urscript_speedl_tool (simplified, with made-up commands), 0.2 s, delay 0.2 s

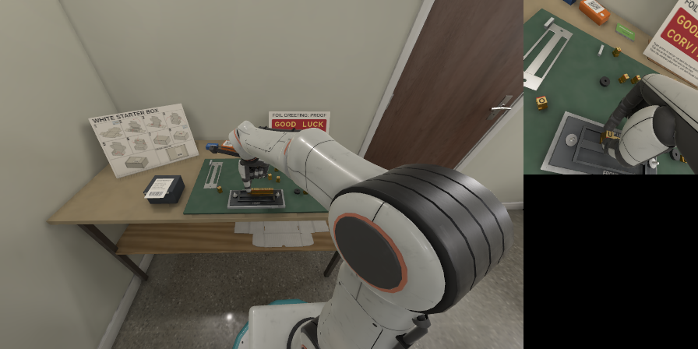R -58 521 540, -8 98 -17, 19 18 97, 0, tips 15 53 175, 23 81 177, 10 64 89, -14 61 79, -31 59 72. Base. Head -3 40. Camera 590, 0 64 77, 100 0 0

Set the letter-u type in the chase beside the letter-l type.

speedl(in_tool([-0.007, -0.013, 0.012, -0.33, -0.13, -0.03]), a=5)
rq_move(255)
set_thumb([0.000, 0.000, 0.000])
set_index([0.000, 0.000, 0.000])
set_middle([0.000, 0.000, 0.000])
set_ring([0.000, 0.000, 0.000])
set_little([0.000, 0.000, 0.000])
set_base([0.000, 0.000, 0.00])
set_head([0.00, 0.00])
